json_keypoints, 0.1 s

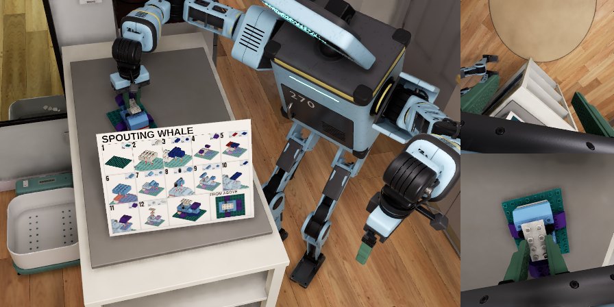R 427 -491 124, 0 -1 -100, 93 -38 0, 24. L 581 398 381, 0 0 -100, 100 -10 0, 110. Base. Camera 1278 475 1296, -56 -37 -74, -61 79 6
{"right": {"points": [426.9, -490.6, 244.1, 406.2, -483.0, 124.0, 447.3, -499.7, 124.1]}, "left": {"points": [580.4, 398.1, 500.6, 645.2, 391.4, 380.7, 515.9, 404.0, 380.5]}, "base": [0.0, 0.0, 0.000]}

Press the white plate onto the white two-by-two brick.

{"right": {"points": [427.4, -492.5, 227.2, 416.3, -488.3, 107.4, 434.9, -495.8, 107.1]}, "left": {"points": [583.5, 395.7, 499.9, 648.1, 389.2, 379.9, 518.7, 401.8, 380.0]}, "base": [0.1, 0.1, 0.000]}
